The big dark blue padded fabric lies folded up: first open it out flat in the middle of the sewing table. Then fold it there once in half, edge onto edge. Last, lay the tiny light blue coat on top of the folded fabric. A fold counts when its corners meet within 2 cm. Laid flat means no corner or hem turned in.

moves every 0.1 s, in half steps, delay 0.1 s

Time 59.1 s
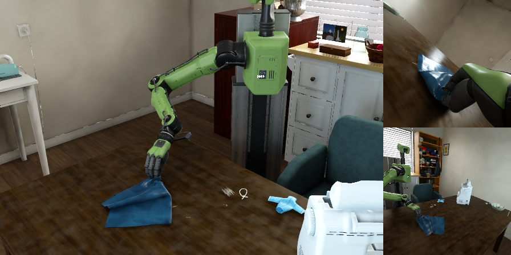C524 R464700582483593467463463415001t517542622i521559625m504557624r488559622e464648689

R502498506502502502500t499489502i501505500m500506501r500504500
R502498506502502502500t500492500i500507500m500507500r500507500
R500498506502500504500t500498500i500502500m500502500r500503500
R500498504502500504500t500494500i500507500m500506500r500507500
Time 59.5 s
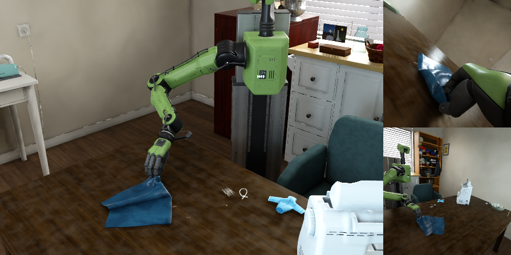C524 R465700583481593469463464414024t515527624i521566625m504567625r488567622e463646689

R500494506502502502500t500497500i500503500m500503500r500503500
R496478506500500494500t500492500i500508500m500508500r500507500
R494464504500496488500t500497500i500503500m500503500r500503500
R498470502502496492500t500492500i500508500m500508500r500508500
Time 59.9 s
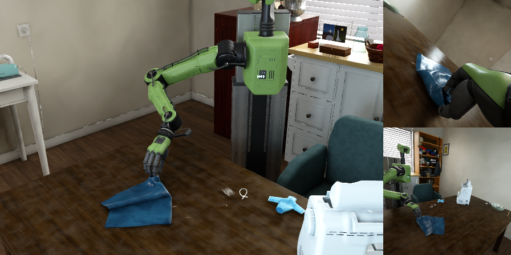C524 R464697584483594469462465414037t515521625i521573625m504573625r488573622e460640688

R502486500
hold
R500500502
hold
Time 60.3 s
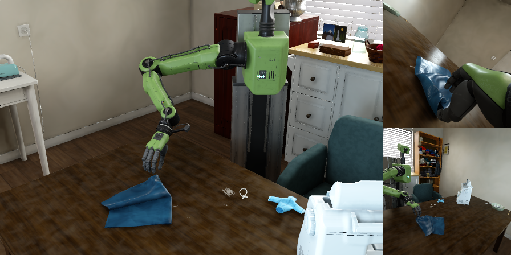C524 R464694584486594470463467413049t515515624i521579625m504579626r488579622e455625682

hold
R498492498502498508500
R494484492502494516500
R488474484501492524500
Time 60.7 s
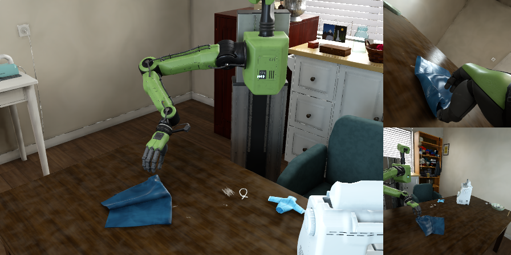C524 R464693584482594471465466413049t515515624i521579625m504579626r488580622e455625682

R481468479499494528500
R471476469495506526500
R463488455493518520500
R460496441501522518500
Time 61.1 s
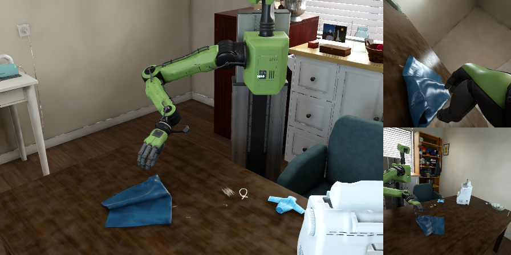C524 R457687578465588470471459414049t515515624i521579625m504579626r488580622e458635684

R456498431513520518500
R454496429522516515500
R454494435528514511500
R456494441532510505500
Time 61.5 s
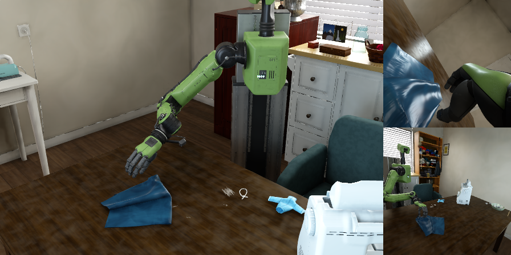C524 R448687565451586486464465414049t515515624i521579625m504579626r488580622e474665669

R458494445532506501500
R463496453530504497500
R467498461528502495500
R475498471522500495500
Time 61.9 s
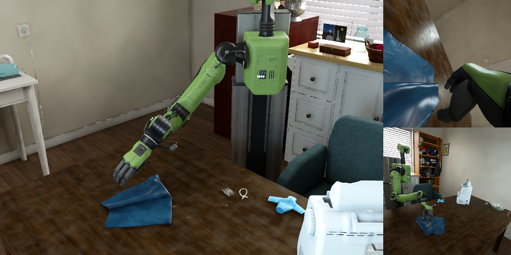C524 R440687554452587508460487409049t515515624i521579625m504579626r488580622e484666645

R483498478514498496500
R492498488508498498500
hold
R500500500
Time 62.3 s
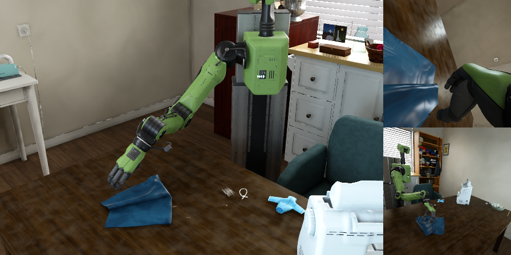C524 R437687550454587517461497408049t515515624i521579625m504579626r488580622e487661633

hold
hold
R498504494
R494510484500498498500
R491520472498494498500
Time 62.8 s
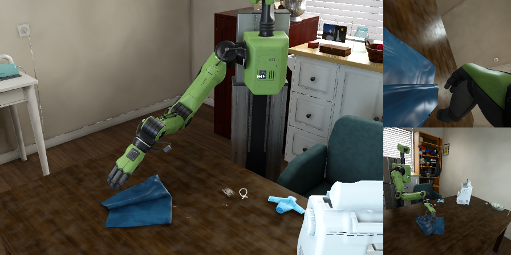C524 R436688549454587516461497408049t515515624i521579625m504579626r488580622e487661633

R489528462498492498500
R491538464498492498500
R491544470498494496500
R493544480
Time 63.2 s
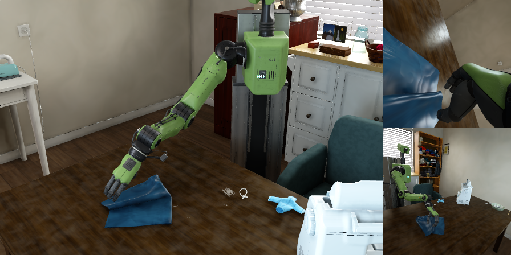C524 R434695542455588513466497406049t515515624i521579625m504579626r488580622e489658627

R498540488498498498500
R500534496498498498500
R500526498t500501500i500499500m500499500r500499500
R502514500
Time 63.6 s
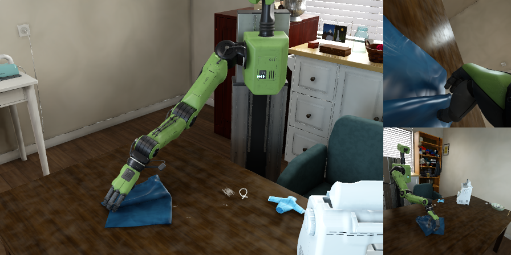C524 R433703540457589512467496406049t515515624i521579625m504579626r488580622e491657624

R502504502t500503500i500498500m500498500r500498500
R502502504t501508499i500496499m500498499r500494500
R502500504498500500500t502519497i500490499m500495499
R502500504t503530492i499484497m500491498r500495500
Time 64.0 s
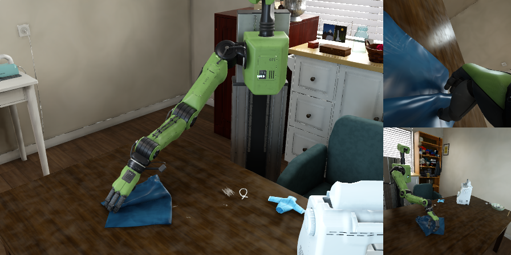C524 R433704540457589511467496406041t514520624i521575625m504577625r488575622e491657624

R500500506498500502500t504531489i499482496m500489498r500496500
R500500504t503522491i500485496m500489498r500494500
R502500504t501508498i500492498r500493500
R502500504498500500500t500505499m500495499r500493500
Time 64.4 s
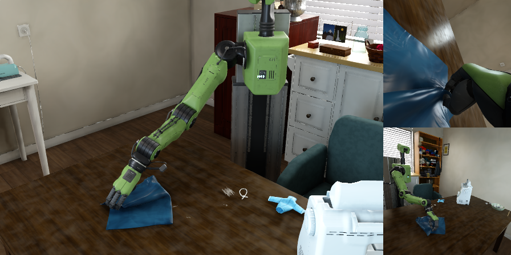C524 R434704541456589510467495406002t517546617i521562623m504564623r488569622e491659626

R502500504t500504499i500491498m500496500r500494500
R500500504498500502500t500504499i500491498
R500498504496500502500t500505499i500491498m500497500r500497500
R502498504t501513495i499486496m501494499r500497500
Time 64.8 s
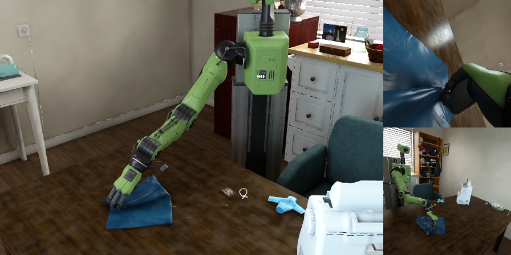C524 R434704542455589509467493406001t517546619i521562624m504562623r488562622e491660628

R502500504t501514494i499485495m501494498
R502500504t501517492i499483494m500492498r500498500
R502500504t501518491i499481493m500492497r500498500
R502500504t502519491m500492497r500498500
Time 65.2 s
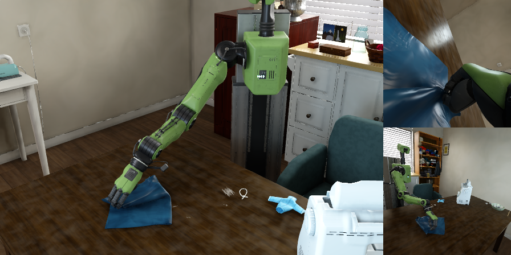C524 R434704543455589508467492406000t517546619i521562625m504560624r488559622e490662630

R502500504t502519490i499480492m501492496r500498500
Rt502520490m501491497r500498500
Ri500479492r500498500
hold
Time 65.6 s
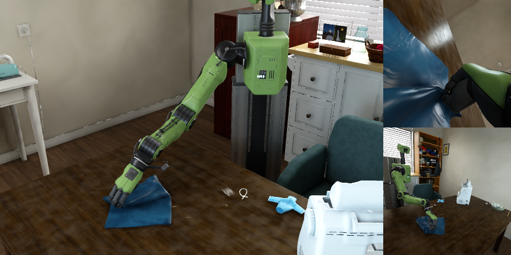C524 R435704543455589508467492406000t517547620i520562625m504560625r488556622e490662630

Rt502521489m500490496r500499500
R500500500500500500500i497479492r500499500
hold
R500498500t501522488i497478491r500499500
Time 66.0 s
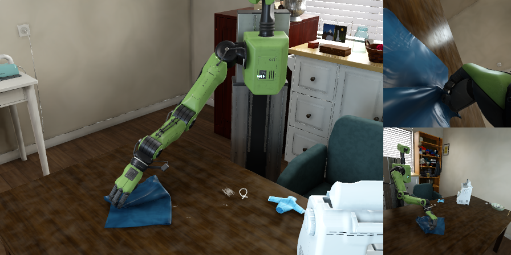C524 R434704543455589508467492406000t518546620i522561626m504558625r488555622e490662630

R508488502502498502500m501491496r500499500
R518472505502498504500
R530452509502496506500
R540434513502494506500r500499500
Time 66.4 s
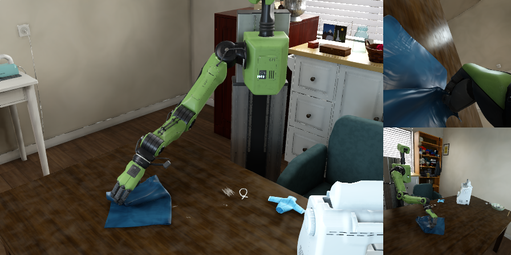C524 R437700544453588508468492405000t517546620i519561626m504557625r488554622e490663632

R542432513502494506500m500491496
R538440513502494506500
R524460507i501477491
R510484502t502523488
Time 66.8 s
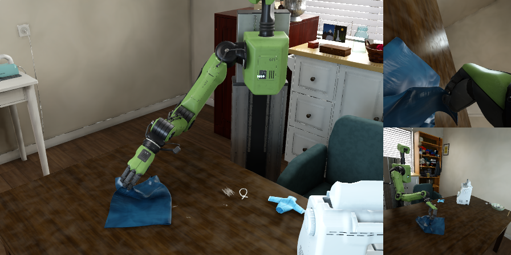C524 R445686547448585507473492404000t517546620i519561626m503557625r488553622e489665636

hold
R500500500m501491496
Rt500523488m501491496r500499500
hold
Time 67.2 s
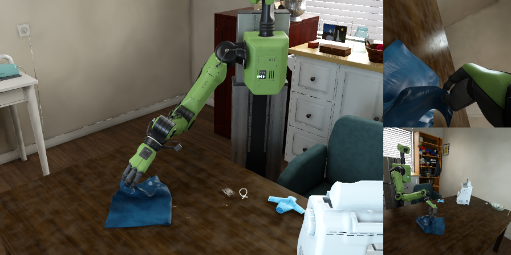C524 R446685547449585507473492404000t520547621i525561626m504556624r488553622e489665635

Ri495477490
Rt499524487
hold
R500500500i500475490m501492496
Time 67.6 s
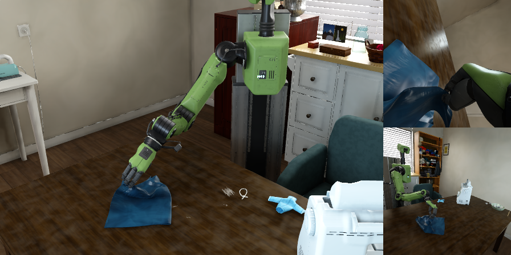C524 R446685547449585507473492404000t518547621i519562626m504555624r488552622e489665635

Rr500499500
hold
hold
hold
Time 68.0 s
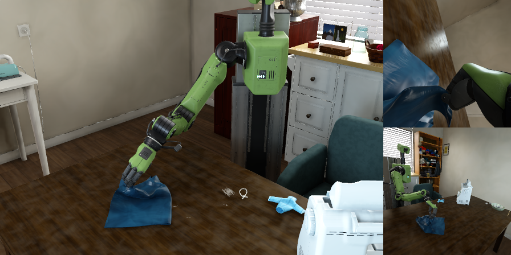C524 R446685547449585507473492404000t519548621i515562626m504553624r488551622e489665635

hold
R514486504500498502500
R528470509500496502500
R548456515500492504500
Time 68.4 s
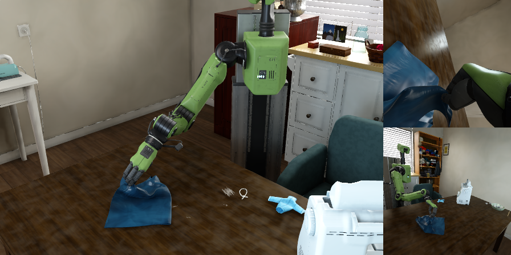C524 R448683547448585507474492404000t519548621i515562626m504554624r488551622e489666636

R563450518500490504500
R573452522502490502500
R577462524502488500500
R583476526500486498500
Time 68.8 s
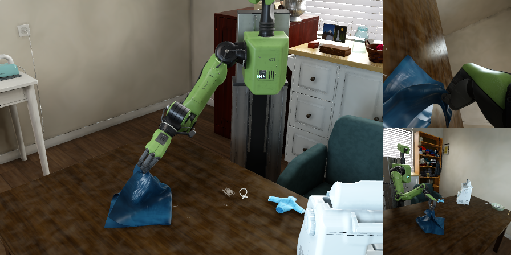C524 R462673551446584503482492402000t519548621i515562626m504553624r488551622e491668637

R585486526500486496500
R587492528500486494500
R587496526500486492500
R587502526500486492500
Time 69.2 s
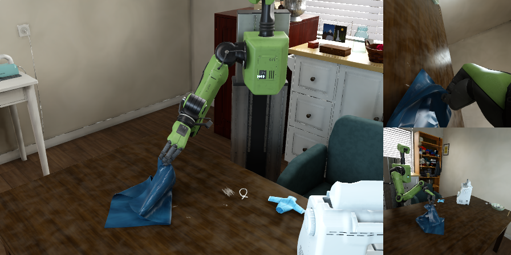C524 R480670557448585496492491401000t520548621i515562626m504553624r488551622e497673639

R585508526500484490500
R581524526502486488500
R577536524502486488500
R573546520502486488500
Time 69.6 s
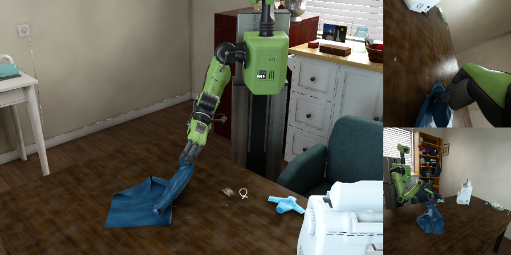C524 R498674563455589491503492400000t520548621i515562626m504553624r488551622e507680642

R569554520500488486500
R563562518502490486500
R554566516502490488500
R544566513502492490500
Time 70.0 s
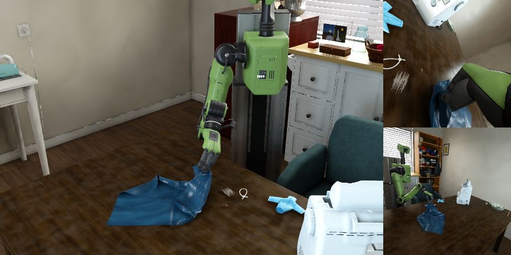C524 R513686567465593488511492401000t520548621i515562626m504553624r488551622e518687651

R534560509500494492500
R524546505500496494500
R516532504
R508516502500498498500
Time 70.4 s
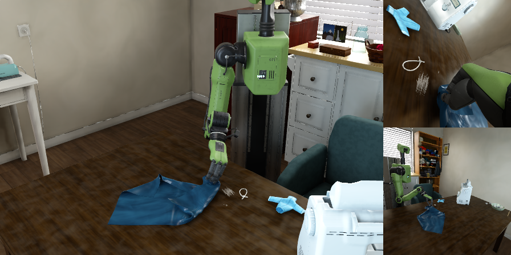C524 R519698568470595487514491401000t520548621i515562626m504553624r488551622e525691659

hold
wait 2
R502500502t499520489i504476491m501494497r500501500
R504498502t497507496i504483494m500499499r500504500
R504498502t496490502i504494498m500506501r500508500
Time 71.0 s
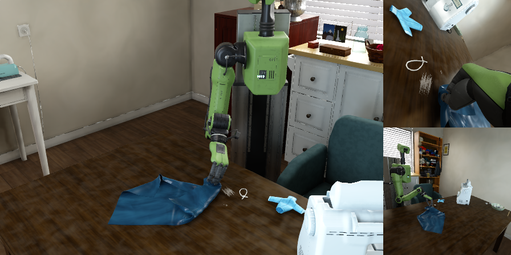C524 R520699569471595487515491402000t520548621i515562626m504553624r488551622e526691661

R504498502t495486503i505498499m500507501r500508500
R504498502t493480503i503505499m500512501r500508500
R504498502500500498500t496486502i503505500m500506501
R504498500t499490501i501508501m500507501r500508500
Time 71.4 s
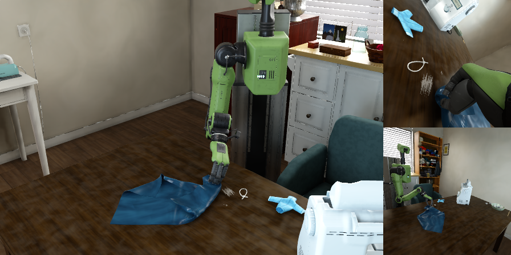C524 R521699569471595487515491402011t516534624i520560625m504561625r488560622e527692661

R504498502t500497500i500504500m500503500
R504498502t501495500i499507500m500507500r500508500
R504496502t501499500i500503500m500502500r500503500
R502480500500502498500t500494500i500507500m500507500r500507500
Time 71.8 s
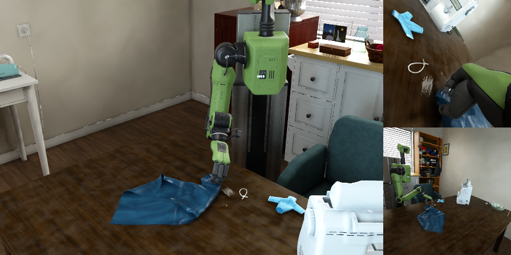C524 R522698569472595487515491402028t515525624i521568625m504568625r488569622e527692661

R500462500t500497500i500503500m500503500r500503500
R496442496496506498500t500489500i500511500m500511500r500511500
R490430490494508498500t500497500i500503500m500503500r500503500
R475438475494510500500t500490500i500509500m500509500r500509500
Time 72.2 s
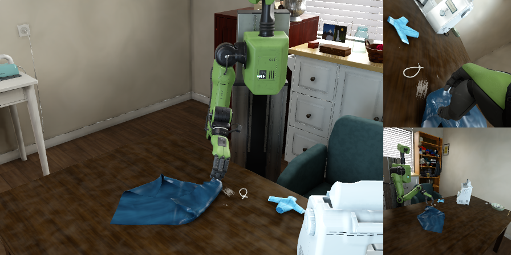C524 R522691569473595486513489401041t515519624i521575625m504575625r488576622e527691657

R461452459494510504500t500497500i500502500m500502500r500502500
R455468453494510506500t500492500i500507500m500507500r500507500
R457480457494508506500t500497500i500503500m500503500r500502500
R465488467494506504500t500496500i500505500m500505500r500504500
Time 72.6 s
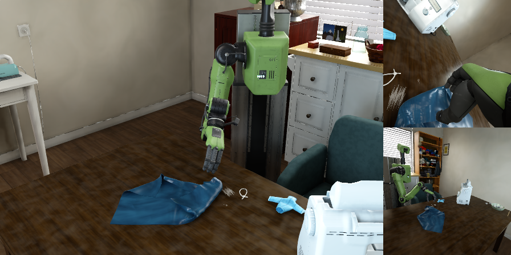C524 R514680562470594484506485401056t515511625i521582625m504582625r488583622e520686646

R477492479496504504500
R488498490
hold
R500500500
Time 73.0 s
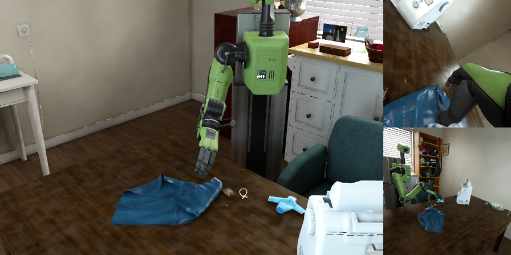C524 R509678556467593483503483402064t515508625i521587625m504587625r488587622e517684643

hold
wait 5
R490504498496500502500t500502500i500499500m500499500r500499500
R476510497492500508500t501508500i500496500m500498500r500497500
R460516497490500510500t500501500i500499500m500499500
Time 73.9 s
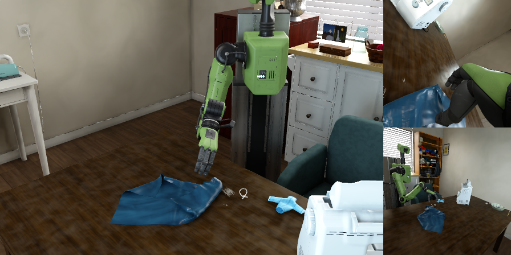C524 R508678556466592481503481402064t515508625i521587625m504587625r488587622e516684644

R450522495486500512500t501508500i500495500m500497500r500496500
R448528495484500512500t500501500i500497500m500497500
R450532497486500510500t500504500m500498500r500496500
R452536497486500506500t500512498i500493499m500495499
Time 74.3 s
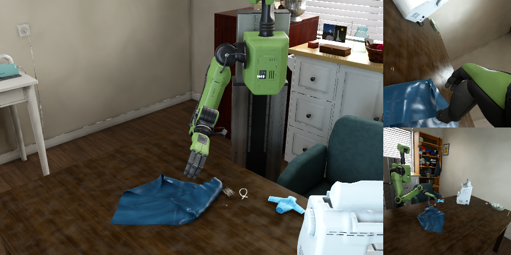C524 R498683555458587473505473404053t515515625i521582626m504584625r488582622e508685653

R456542495488498504500t500502500i500496500m500495500r500497500
R464548497490498502500m500495500
R472550497492498500500
R482550499496498498500
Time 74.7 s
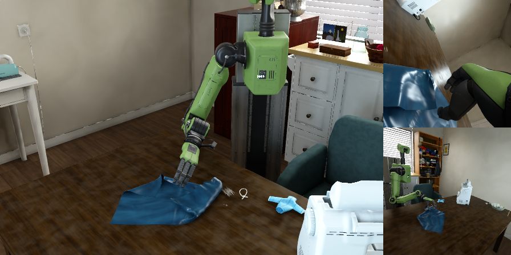C524 R488692554456583465507465407044t515518624i521578625m504579625r488579622e500684662

R490546500498498498500
R496534500
R500524498500500498500t500501500i500499500r500498500
R508512488500500498500m500499500
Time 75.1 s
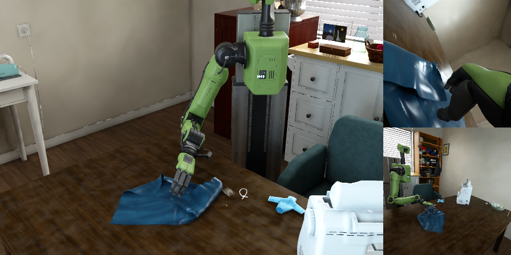C524 R485701553457582463508463408046t515517625i521578625m504577625r488579622e500684666

R513504476500500498500t500502500i500497500m500497500r500497500
R513502470500500498500t501505499i500497500m500498500r500494499
R513502468500500498500t501502500i500497500m500497500r500497499
R513502470t501506499i500496499r500495500
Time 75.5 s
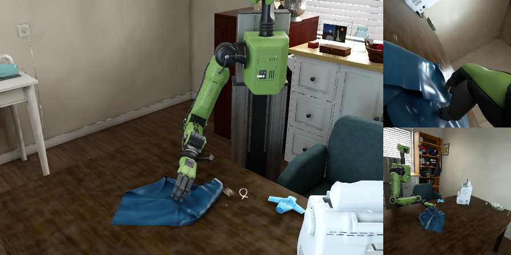C524 R487703549459583463508463408041t515519624i521575625m504575625r488575622e504685661

R511500474500500498500t500502500i500497500m500497500r500499500
R508500486504500500500t501504500i500497500m500499500r500496500
R504502498508500502500t501510498i500494499m500497499r500497500
R500502504508500504500t500501500i500499500m500499500r500496500
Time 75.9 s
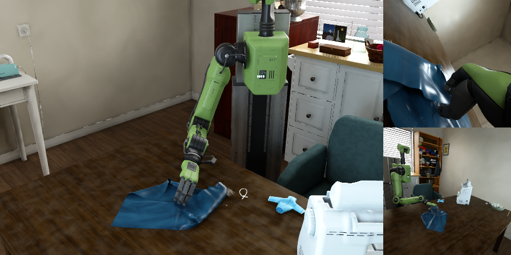C524 R490704544460584464508464407033t515523624i521571625m504572625r488571621e507685656

R500502504508500504500t500506499i500496500m500497500r500497500
R500502504508500502500t499498502i500499501r500499500
R500500504508502502500t500501501i500496500m500496500r500497500
R500500504510500502500t500501501i500496500m500496500
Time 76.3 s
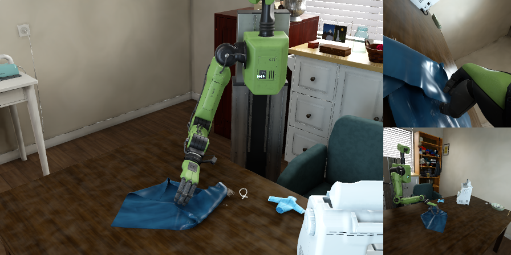C524 R490704545458585470508470405024t515529624i521567625m504570625r488567621e508685654

R500500504510500502500t500504500i500495500m500496500r500495500
R500502504508500502500t500504500i500496500m500496500
R500500504508500502500t500505500i500495500m500496500r500495500
R500500504510500502500m500496500
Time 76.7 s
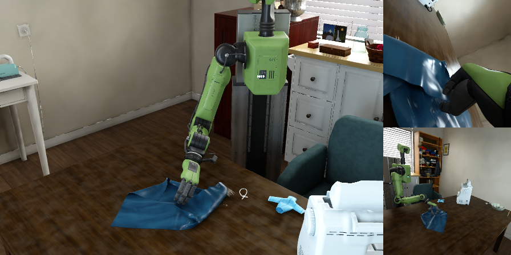C524 R490704546456587476508477403017t515532624i521562625m504565625r488562621e509685652

R500500504510500502500t500504500i500495500m500496500r500495500
R500500504510500502500t500504500m500496500
R500500504508500502500m500496500
Rt500504499i500497499m500499500r500496500
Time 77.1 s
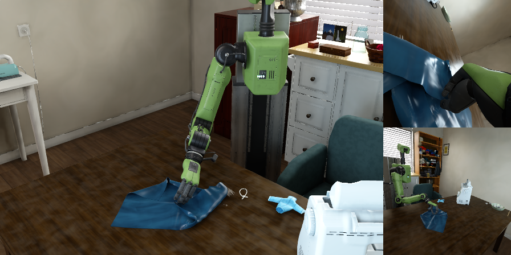C524 R490705547455588482508484402007t515536625i521557625m504560625r488557622e509684650

Rt501513496i500492498m500497499r500496500
Rt502520492i499488496m500495498r500496500
Rt502521490i499488495m501494497
Rt500497502i500498500m500499501r500497500
